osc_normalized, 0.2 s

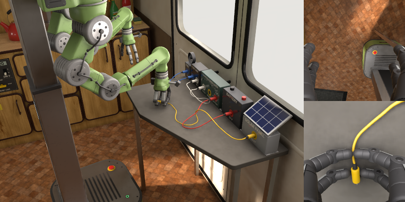R 391 -118 -2, 0 0 -100, -72 -70 0, 0, tips 18 -9 131, 18 6 132, -18 17 131, -18 -15 131. L 415 346 74, 0 0 -100, 0 -100 0, 126, tips 18 74 147, 18 -74 147, -18 -74 147, -18 74 147. Base. Camera -199 -1297 802, 35 78 -51, 90 -44 -6

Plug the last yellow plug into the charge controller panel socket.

[-0.002, -0.001, -0.002, 0.000, 0.000, 0.000, 1.00, 0.000, 0.012, -0.019, 0.000, -0.033, -0.031, 0.000, -0.055, -0.026, 0.000, 0.049, -0.028, 0.000, 0.000, 0.000, 0.000, 0.000, 0.000, -1.00, 0.000, 0.000, 0.000, 0.000, 0.000, 0.000, 0.000, 0.000, 0.000, 0.000, 0.000, 0.000, 0.000, 0.000, 0.000]
